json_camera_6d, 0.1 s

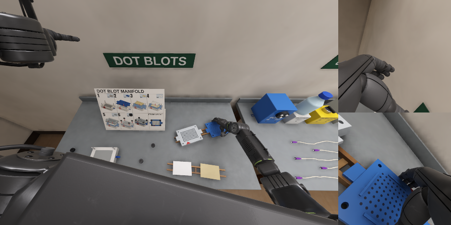R 340 111 803, 0 55 83, -28 -80 53, 81, tips 13 -22 96, 18 99 99, 3 99 101, -11 98 98, -23 91 84. L -338 -230 353, 11 -49 86, 99 6 -9, 81, tips 13 10 103, 18 -89 104, 3 -89 105, -11 -90 102, -24 -88 86. Base. Camera 746, 0 -55 -83
{"right": {"position": [0.340, 0.111, 0.803], "rotation": [-0.960, 0.233, -0.153, -0.279, -0.801, 0.530], "gripper": 0.081, "thumb": [0.013, -0.022, 0.096], "index": [0.018, 0.099, 0.099], "middle": [0.003, 0.099, 0.101], "ring": [-0.011, 0.098, 0.098], "little": [-0.023, 0.091, 0.084]}, "left": {"position": [-0.338, -0.230, 0.353], "rotation": [0.008, -0.868, -0.496, 0.994, 0.059, -0.088], "gripper": 0.081, "thumb": [0.013, 0.010, 0.103], "index": [0.018, -0.089, 0.104], "middle": [0.003, -0.089, 0.105], "ring": [-0.011, -0.090, 0.102], "little": [-0.024, -0.088, 0.086]}, "base": [0.000, 0.000, 0.000]}

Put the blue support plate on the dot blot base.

{"right": {"position": [0.340, 0.111, 0.802], "rotation": [-0.961, 0.232, -0.153, -0.278, -0.800, 0.532], "gripper": 0.081, "thumb": [0.012, -0.013, 0.101], "index": [0.018, 0.090, 0.103], "middle": [0.003, 0.095, 0.101], "ring": [-0.011, 0.095, 0.099], "little": [-0.024, 0.090, 0.084]}, "left": {"position": [-0.338, -0.230, 0.353], "rotation": [0.008, -0.868, -0.496, 0.994, 0.059, -0.088], "gripper": 0.081, "thumb": [0.013, 0.010, 0.103], "index": [0.018, -0.089, 0.104], "middle": [0.003, -0.089, 0.105], "ring": [-0.011, -0.090, 0.102], "little": [-0.024, -0.088, 0.086]}, "base": [0.000, 0.000, 0.000]}
